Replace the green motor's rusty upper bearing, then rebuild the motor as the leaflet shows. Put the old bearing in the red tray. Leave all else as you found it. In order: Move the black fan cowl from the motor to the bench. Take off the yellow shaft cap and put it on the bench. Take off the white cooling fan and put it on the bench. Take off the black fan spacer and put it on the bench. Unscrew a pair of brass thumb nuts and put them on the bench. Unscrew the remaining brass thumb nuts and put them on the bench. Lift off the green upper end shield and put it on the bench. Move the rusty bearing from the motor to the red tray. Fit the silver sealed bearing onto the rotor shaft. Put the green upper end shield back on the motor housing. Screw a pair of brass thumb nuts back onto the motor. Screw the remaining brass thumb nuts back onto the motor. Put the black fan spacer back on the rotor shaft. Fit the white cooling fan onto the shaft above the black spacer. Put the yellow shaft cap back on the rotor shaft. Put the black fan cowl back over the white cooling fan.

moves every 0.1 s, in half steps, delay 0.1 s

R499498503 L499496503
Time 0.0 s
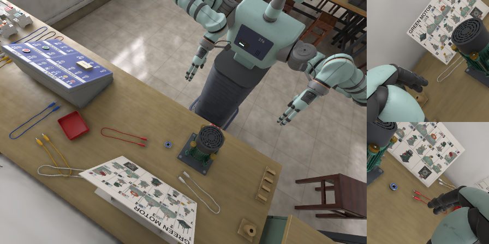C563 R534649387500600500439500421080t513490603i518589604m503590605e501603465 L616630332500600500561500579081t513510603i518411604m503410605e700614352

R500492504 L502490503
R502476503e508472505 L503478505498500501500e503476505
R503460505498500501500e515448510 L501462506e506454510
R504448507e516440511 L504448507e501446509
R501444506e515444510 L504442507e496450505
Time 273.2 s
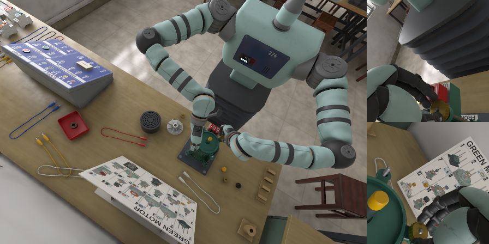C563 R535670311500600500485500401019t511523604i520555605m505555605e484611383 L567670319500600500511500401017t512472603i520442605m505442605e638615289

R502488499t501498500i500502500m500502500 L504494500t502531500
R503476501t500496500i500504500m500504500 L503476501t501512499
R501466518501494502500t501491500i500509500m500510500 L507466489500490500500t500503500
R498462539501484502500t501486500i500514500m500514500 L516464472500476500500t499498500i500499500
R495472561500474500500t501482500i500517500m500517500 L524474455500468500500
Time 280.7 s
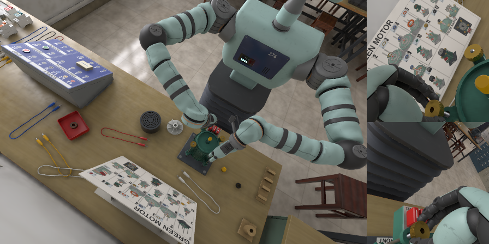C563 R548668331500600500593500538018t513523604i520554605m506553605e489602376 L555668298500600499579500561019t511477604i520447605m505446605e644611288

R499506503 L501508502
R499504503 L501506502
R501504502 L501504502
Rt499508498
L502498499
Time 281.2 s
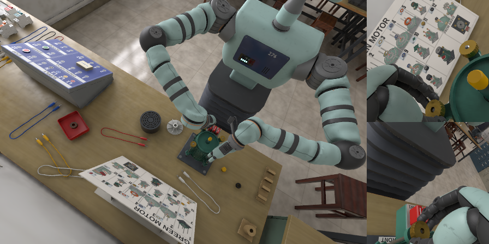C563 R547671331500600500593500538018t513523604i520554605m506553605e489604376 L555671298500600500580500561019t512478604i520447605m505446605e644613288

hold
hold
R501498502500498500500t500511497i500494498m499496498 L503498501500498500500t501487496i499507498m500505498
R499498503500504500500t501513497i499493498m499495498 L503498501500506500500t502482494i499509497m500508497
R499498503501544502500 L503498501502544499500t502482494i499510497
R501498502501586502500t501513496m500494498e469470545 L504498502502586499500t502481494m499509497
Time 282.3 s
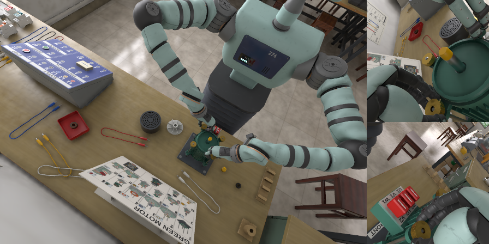C563 R547671331499600501588501452016t511524604i521553605m505553605e484590385 L556671298501600499597499477017t514476604i521447606m504447605e649610288

R501498502498536501500t503515496i498492498e539430476 L503498501500536500500t500486496i498509497m501506498
R505496504503534501500t503516495i497491497 L503496501500536500500t499488496i498508497m500505498
R505498504502536499500t503517495 L501498502500538500500t500487496m500507497
R503500505500560500500i498491497 L501498502499560498500i498510497
R500498504499590503500e464606522 L501496502499590498500t500484495i498511496m500508496
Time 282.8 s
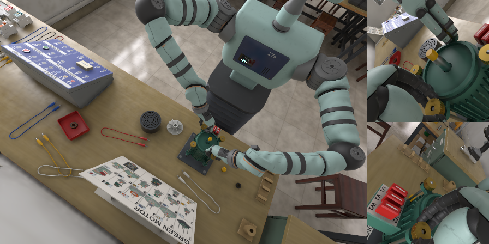C563 R547671331500600501564501423016t510524604i520553605m505554605e486583385 L556671298500600500581500442017t514476604i520446606m505447605e646615289

R498498501498606501500 L501496502502604499500t500483494i498512496m500509496
R500498500497612499500 L501496502502608499500
R503498501497610502500 L501496502500610500500
R503498501498606504500e566500416 L501496502498606501500
R503496501499570503500 L501496502497572499500
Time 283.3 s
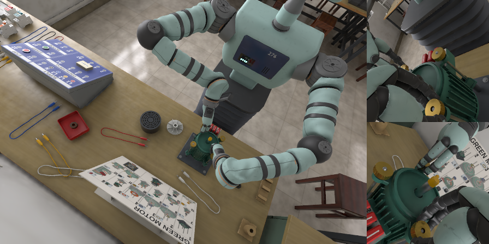C563 R547671331501600500469501405016t512524604i521554605m505553605e486601379 L555671298500600501495501400017t513476604i521447605m506447605e623618293

R503496501499526503500
L501496502499506498500
hold
Rt504513496i499493498m500494498
Rt504511497
hold
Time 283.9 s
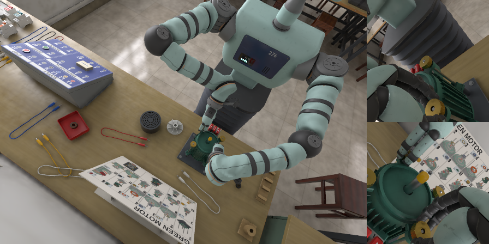C563 R547671331500600500449500414017t511524604i521553605m505553605e493599372 L555671298500600500473500404017t513476604i521447605m506447605e614617297

Rt502507498i499496499m500496499 Lt500489497i499507498m499505498
R501496502500502500500t500502500i500499500m500499500 Lt500498500i500501500m500501500
R503496501500486500500t499500500i500501500m500501500 L503494501500484500500t500501500i500499500m500499500
R503496501500442500500t500499500i500502500m500502500 L503494501500442500500t500501500i500499500m501499500
R502496503502406499500t500499500i500502500m500503500 L501496502498406501500t500502500i499498500m500498500e581506467
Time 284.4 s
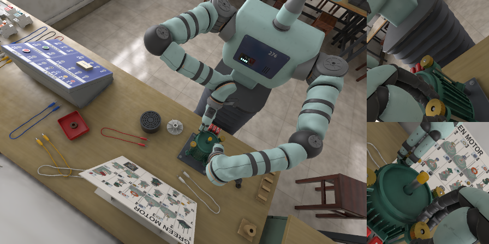C563 R547671331500600500453500412019t512522605i521554606m505554605e492599373 L556671298500600500478500402020t513478604i521446606m506445605e616617296

R500498504500392500500t500498500i500503500m500503500 L501496502498392501500t500502500
R502498503500390500500e461476563 L503498501500392500500i500499499m500499499
R502498503502394499500t500499500i500502500 L503498501501394502500t500500499
R501496502501402497500e514412496 L503496501502402503500i500499500
R502494499500424496500e537402473 L504496502502424503500t500499500i500498500m500499500
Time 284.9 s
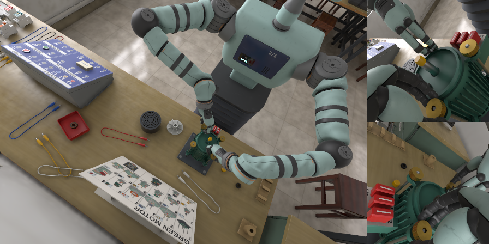C563 R547671332498600501547502412025t512520605i521557605m505558605e481596388 L555671298502600499568498427024t513480604i521444605m506443605e640616289

R501494497499446498500e525448480 L504496502499444503500t500500501
R498496497499454498500 L501496502498452501500
R498498501500452500500i499500500 L499498503500452500500i499499500
R500498504500436500500 L499496503500438500500m500500501
R501498506502418499500 L501498506500420500500
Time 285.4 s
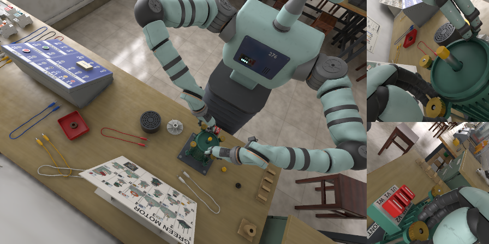C563 R547670331498600500587501452025t512520605i521558606m505558605e484588386 L556670298501600500597499477025t513479605i521442605m506442605e648610288

R502496503502406499500t501501500 L501498506500408500500e494518501
R504498502502398499500 L501496502498398501500
R504498500502414499500 L501496497498412504500t500501500
R503498501500456500500 L500496500498454504500
L501496502
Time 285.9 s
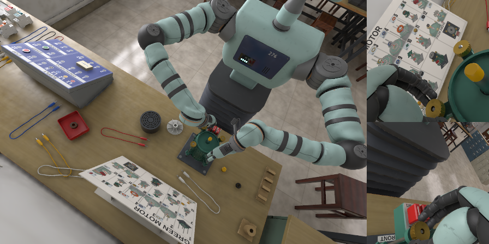C563 R547670331500600500594500533025t513520605i520558606m505558605e488604378 L556671298500600501582500557025t513479605i520441605m506442606e645611288

hold
hold
R501498502500498500500t500505500i500495500m500495500 L500498504499500498500t500494500i500504500m500505500
Rt500505499i500497499m500498499 L501498502501498497500
Rt501512497i499495498m500495498 L501498502i500504500
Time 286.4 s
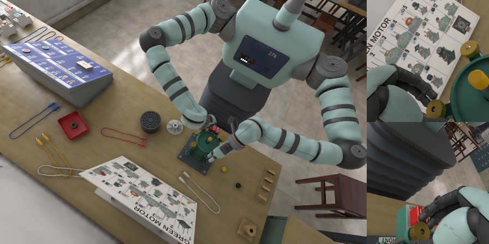C563 R547670331500600500592500539023t513521605i520557606m505557605e488605377 L556670298500600500579500561024t513479605i520442605m506443606e644611288

R501496502501508502500t501517495i499493498m500494497 L501498502500508500500t500496499i500501500m499503499
R501496502501546502500t502518494i499492498m500493497e483488522 L501498502500546500500t500489497i500503499m499506498
R502496503498586501500t502518494i499491498m500492497 L502498503502586499500t501482494i499506498m499509496
R502496503498600501500 L504498502502602499500t501480493i499507498
R501496502497598499500e486440532 L503498501501600502500i499508498m500511496
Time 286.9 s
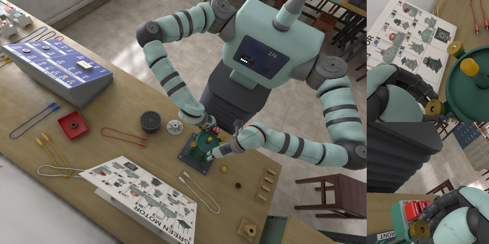C563 R547671331499600500600501505017t512524604i520555605m505554604e484602382 L556671298502600500595498531018t514476604i520445605m505445606e648610288

R501496502497580499500m500493498 L500496500500578504500t500482494i499509498
R504496502499558498500i498491497 L499496498502556503500
R503496501499546498500 L500496500501546502500t499482494
R502496503500542500500 L500496500500544500500
R506498506500542500500 L500496500500546500500
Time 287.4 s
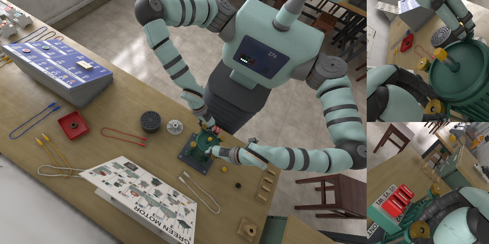C563 R547671331499600500580500440017t512524604i520554605m505553604e486583385 L556671298500600500593500463017t515476604i520446605m505446606e648611288

R506498506500562500500t504516495i499492498m500494498e458588530 L501496502500564500500t497484495i498507498m500509496e486514504
R499498503500588500500t506519494m500493497e465600523 L499498503500586500500t497485495i499506498
R498496501498604501500 L498496501501602497500t497486496i499506498
R500496500497610502500 L501496502502608499500t497485495m500508497
R502498499498610501500t502517494i498491497 L501496502500608500500t498483494m499509496
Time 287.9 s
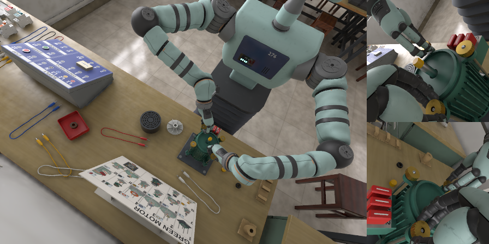C563 R547670331500600501523501403017t513525604i521554605m505555605e482598387 L556671298500600500547500412018t514476604i520446605m506446606e634616290

R502496499498608501500e564500417 L499496503499608498500t499482494i499506498
R503496501498574504500 L499496503499576498500t499481494i498507498m499510496
R501496502499530505500 L499496503497532499500
hold
Lm500511496
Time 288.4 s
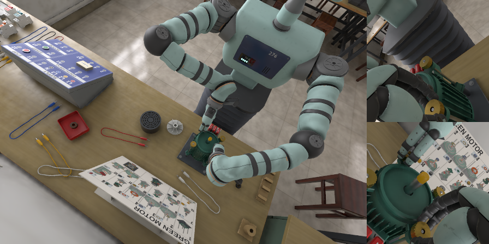C563 R547671331500600499450499414017t512524604i520553605m505554605e493599372 L556671298500600500473500404017t514475604i520446605m505445606e615616297

hold
R500496500500500500500
Rt502512497i499495499m500495499 Lt498488496i499505498m500507497
R499496503500502500500t501503500i500499500m500499500 L499496503500500500500t500497499i500501499m500502499
R499496503500488500500t500499500i500501500m500501500 L499496503500488500500t500501500i500499500m500499500e506512499
R501496502502446499500t500499500i500501500 L500496504499446498500t500501500i500499500m500498500
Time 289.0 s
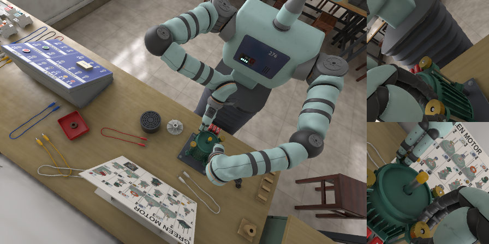C563 R547670331500600500450500413019t512523605i520554605m505555605e493599371 L556671298500600500474500403019t514476604i520445605m505445606e614616297

R501498502502408499500t500499500i500502500m500502500 L500496504499408498500t499502500i500498500m500498500e579526473
R499498503500394500500e446496577 L501496502500394500500t500502500i500497500m500497500
R500498504500390500500m500501500 L503498501498390501500
R503498505502390499500 L505498501499390503500i500499500
R504496502501398497500t500500499e519406496 L504496502502400503500e553502491
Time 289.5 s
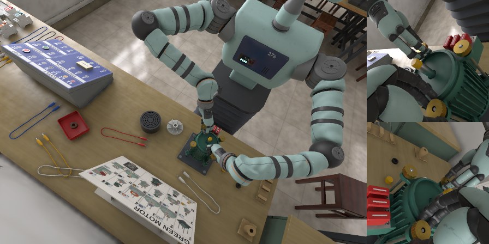C563 R547671332498600502536502407023t512521605i521557605m505557605e481599387 L555671298502600499559498419026t514480605i520442605m505441606e635620291

R503494501500424496500e552380462 L503496501502426503500i500501500e548482494
R500494496496452498500e530442477 L504496500499448503500
R497496495497462499500e482536509 L504498502500456500500t499500500
R497498502502460499500 L498498504500460500500
R497498507502456499500 L497496502500458500500
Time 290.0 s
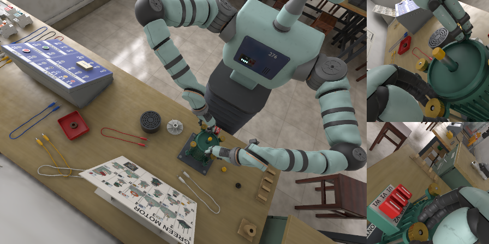C563 R547670330499600500582501443024t513520604i520557605m505557605e485586386 L556670298501600500595499468026t514480605i520442605m505441606e648616289

R502500503500436500500 L502500503500436500500
R504498502500410500500 L505498504499410498500i500499500
R504496502502396499500 L502496503498398501500m501500499
R504496502502396499500 L498496501498396504500
R501498502500430500500i500501500m500501500 L500494500498430504500
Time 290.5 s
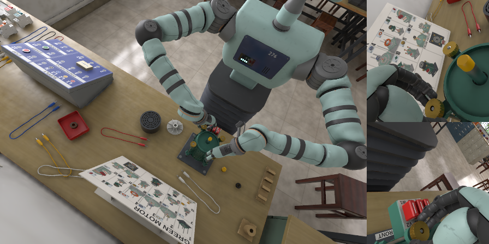C563 R547670331500600500598500517023t513521604i521557605m505557605e484603382 L556671298501600501591499542026t513480605i520442605m505441605e648613288

R501498502500472500500t500500501 L501494502498472501500
hold
hold
Rt500502500i499498500m500499500 L501498502499500498500t500498500i500501500m500501500
R499498503501500502500t500505500i499495500m500495500 Lt500494500i500504500m500504500
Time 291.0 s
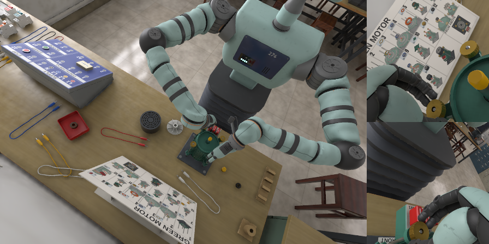C563 R547670331500600500592500539024t512521605i521558605m505558605e488606377 L556670298500600500579500561026t513480605i520441605m506441605e644614289

L501498502
R501498502498506501500t501504499i500499500m500499500 L501498502500506500500t500499500i500504500m500504500
R501498502498546501500t501511497i499496498m500498498 L501498502500546500500t500495499i500501500m500501500
R501498502500588500500t502518494i499493497m500494497 L502500503502588499500t501488496i499504498m500503498
R499498503500602500500t503518494i499492497 L502498503502602499500t501481493i499507497m499506497
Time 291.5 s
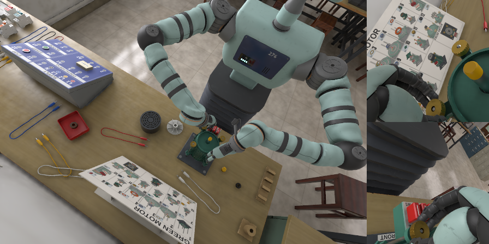C563 R547671331499600500599501515018t512524604i520555605m505555605e486605379 L556671298501600500592499540020t513477605i520444605m505445605e646613288

R499498503498602501500t503518494i499491497m499493497 L501496502501602502500i499508498m500508497e504496500
R501496502497588499500i499490497m499492497e501426513 L498494501501586502500i499509498
R501496502499572498500 L498494501501570502500t501484495
R503496505499560498500m500494498e510458497 L498496501501562502500
R507498508500562500500e480546521 L499496503501566502500
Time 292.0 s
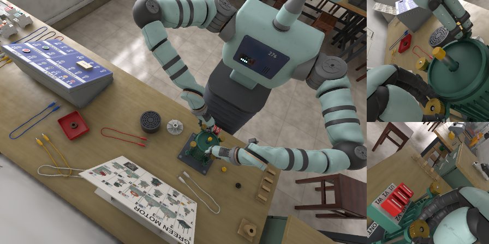C563 R547671331499600501578502437016t511525604i521555605m505553604e483589387 L556671298501600499592499460018t514475604i520445605m506445605e648613288

R505498504500580500500e472590524 L499494503502582499500
R499496503497598499500t508518494i498492498 L500496504502594499500
R502496503497606499500 L500496504500602500500
R503496501497608502500 L500494504500608500500
R503496501497608502500 L502494503500608500500
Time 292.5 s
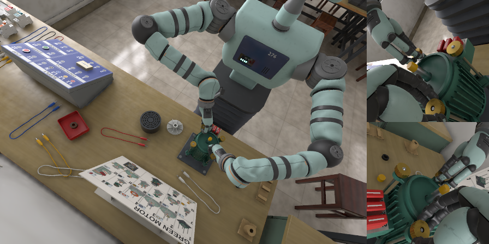C563 R547671331500600501503501400016t511525604i521555605m505554604e481603387 L556671298500600500529500404018t514475604i520445605m506445605e632619291

R504496500499598503500 L502496503499598498500
R504496500499558503500 L502496503499558498500t499482494i499507498
L502494503499518498500
hold
hold
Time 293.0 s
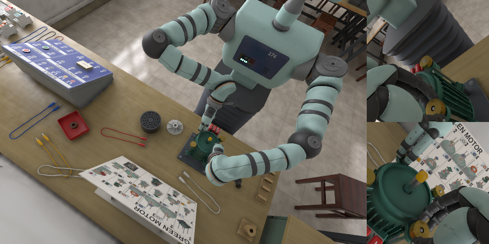C563 R547671331500600500449500414017t512524604i520555605m505553604e491604373 L555671298500600501473501404018t514475604i520446605m506446605e615617297

R503496501501502502500t503513496i499493498m500497499 L502496503497502499500t500487496i499505498m500505498
R503496501501496502500t501504499i500498499m500499499 L502496503497494499500t500496499i500502499m500501499
R503496501501456502500t500499500i500501500m500501500e470508535 L502496503500454500500t500501500i500499500m500499500
R503496501501412502500t500499500i500502500m500501500 L502496503500414500500t500501500i500499500m500499500
R503496501500394500500t500499500i500502500m500502500 L504496502500396500500t500501500i500498500m500498500e594502469
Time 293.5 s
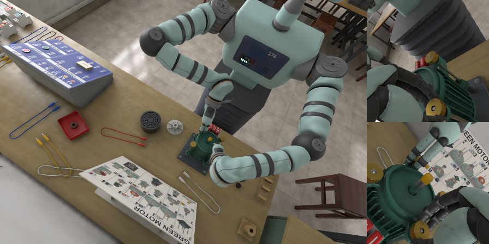C563 R547671331500600501470501404020t512523604i521556605m505555604e489604376 L555671298500600500497500400021t513478605i521444605m506445605e618618295

R499498503500392500500t500499500 L504496502500392500500t501501500i500498500m500497500
R499498503500398500500 L503496501500398500500m500498500
R501498502502404499500e495440515 L503498501501406502500
R501496502501414497500 L503498501499414503500
R499494498501426497500e514458485 L504498500498422501500m500501500
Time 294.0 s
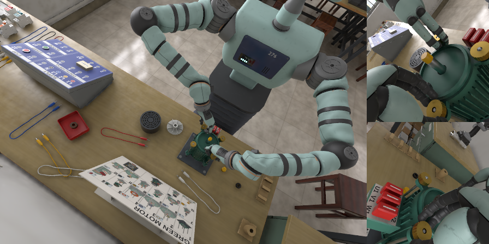C563 R547671332498600501562502422023t512521604i521557605m505557604e480598390 L555671298501600500580499440025t514479605i521442605m506442605e642617289

R498496497500430500500e502514492 L504496502500428500500
R499498498500424500500t500499500 L502496503500424500500t499500499m500500501
R499498503502412499500 L500498504498414501500e506484499
R502496503502402496500 L500498504498404501500t499501500
R504496502502394499500i499500500 L501496502499396503500
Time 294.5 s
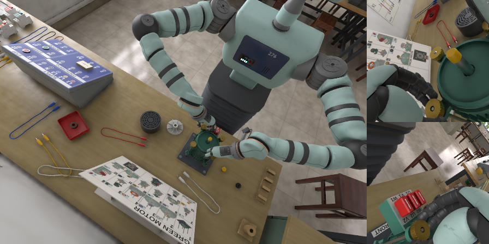C563 R547671331498600500599502487023t512521604i521558605m505557604e482601387 L556671298502600500599498513025t513479604i521442605m506442606e649609288

R504496502502410499500m501500500 L500494500498410504500m500500499
R503496501502452499500 L500494500497450502500
R501498502t501500500m500501500 Li499500500
R499498503499498503500m500501501
hold
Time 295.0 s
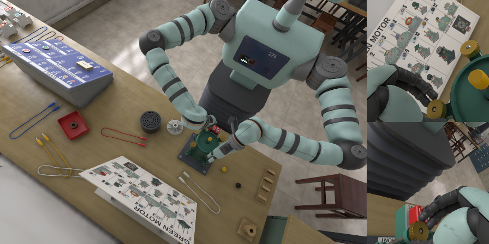C563 R547670331500600500592500538024t512521604i520558605m505557604e488608377 L556670298500600500579500561026t513480604i520442605m506442605e644611288

Rt500504500i500497500m500497500 L501498502t500495500i500503500m500504500
Ri500496500m500495500 Li500504500
Rt500504500i500496500 L501498502500498500500t500495500i500504500m500504500
R499498503500498500500t501504499i500499499m500499499 Lt500495499i500501500m499501500
R499498503500516500500t501511497i499496499m500496498 L501498502500516500500t501488497i499503499m499504499
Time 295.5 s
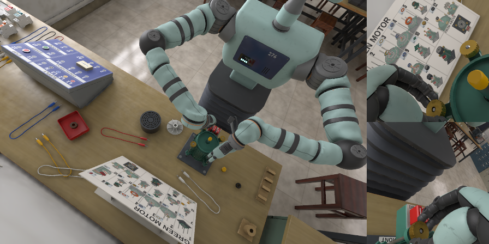C563 R547670331500600500592500539020t513522605i520555605m505555605e488608377 L556670298500600500579500561021t513478605i520445605m506445605e643611288

R501498502500560500500t502518494i499493497m500493496e476488533 L501500502502560499500t502481494i499507498m499507497
R502498503498592501500i499492498 L502500503501594497500
R500498504498598501500t502517495i499491498m500492498 L501498502500600500500t501481494i499509498m500508497
R499498503497594499500 L500496500501594502500t500483494i499509497m500509497
R501496502497584499500e500430512 L500496500501582502500
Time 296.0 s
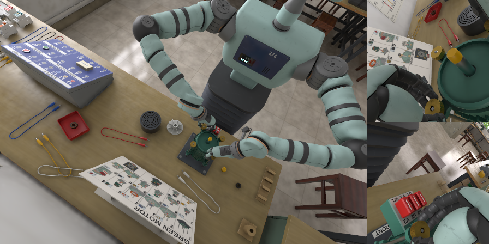C563 R547671331498600500596502472017t512525604i520555605m506555605e482602386 L556671298502600499600498498017t514475604i520445605m505445605e649608288

R501498502499572498500m499492497 L498496501501572502500
R502498503501566497500e498486508 L498496501503570501500
R503498505502576499500e482560520 L500496500502578499500
R502500503498592501500e486586511 L499496503500590500500
R499498503497602502500t505518494i498493498 L500496504500600500500
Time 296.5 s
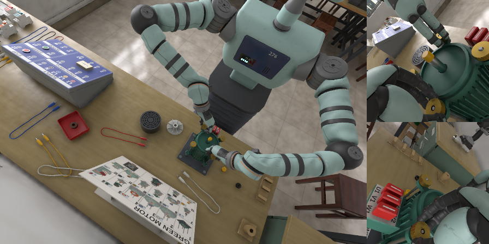C563 R547671331499600502552502414016t511525604i520554605m505554605e480596390 L556671298501600500572499430017t514475604i520445605m504446605e643614289

R501496502498608501500 L500496504500606500500t498483494
R501498502498610501500 L500496504500610500500
R501498502497608502500 L500496504499610498500
R503496501498578504500 L499496503497580499500
R502496499498534504500 L499496503497536499500
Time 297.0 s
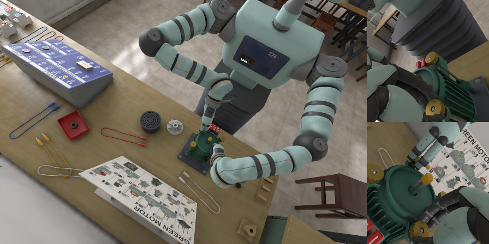C563 R547671331501600500457500410017t513525604i520555605m505554605e488606378 L555671298500600501481501402017t513476604i520446605m504447605e618617295

R500496500499508503500 L502496503
hold
Rt502517494m500493497 Lm500507497
R501496502501500502500t501508498i500496499m500497499 Lt499492498i499504499m500503499
Rt500501500i500501500m500501500 Lt500501500i500499500m500499500
R501498502501472502500t500499500m500501500 L502496503497472499500
